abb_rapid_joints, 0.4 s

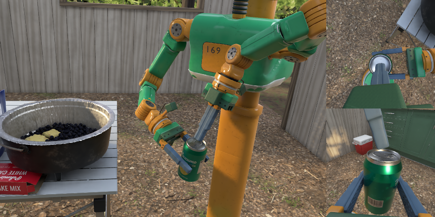R joints 5 31 -37 100 -90 48 -71, 296 38 72, 11 91 -40, 99 -15 -6, 64. L joints 119 25 -126 141 -115 51 -63, 295 39 156, 28 -23 -93, -13 -97 20, 0. Torso joints 735. Camera 925 361 508, -76 -54 -37, -60 80 5
T_ROB_R: MoveAbsJ [4.8,30.8,-37.3,100.3,-90.4,47.7,-70.5], vmax, fine, tool0;
T_ROB_R: g_MoveTo 64.4;
T_ROB_L: MoveAbsJ [119.1,25.1,-125.6,140.6,-114.7,50.8,-63.4], vmax, fine, tool0;
T_ROB_L: g_MoveTo 0.0;
Set_torso [735.4];

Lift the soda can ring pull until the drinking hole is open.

T_ROB_R: MoveAbsJ [4.8,30.7,-37.0,100.0,-89.9,47.5,-73.2], vmax, fine, tool0;
T_ROB_R: g_MoveTo 55.0;
T_ROB_L: MoveAbsJ [119.0,25.0,-125.6,140.7,-114.8,50.9,-63.3], vmax, fine, tool0;
